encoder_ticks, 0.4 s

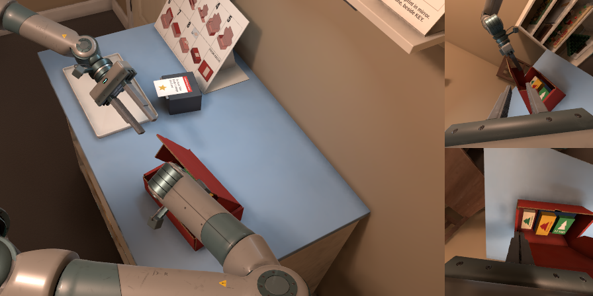R joints 97 51 -112 137 -128 76 99, 540 -238 905, 46 -2 -89, 9 100 3, 2. L joints 78 52 -95 113 -35 25 55, 549 35 990, 5 -95 -32, -65 21 -73, 40. Torso joints 690. Base. Camera 106 -643 1900, 47 42 -78, 74 -67 8
3151,2631,768,3602,591,2912,3171,2,2933,2639,970,3334,1652,2336,2676,40,690,0,0,2048

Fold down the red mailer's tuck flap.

3151,2630,768,3600,594,2910,3169,0,2737,2586,1134,3221,1896,2475,2534,40,690,0,0,2048
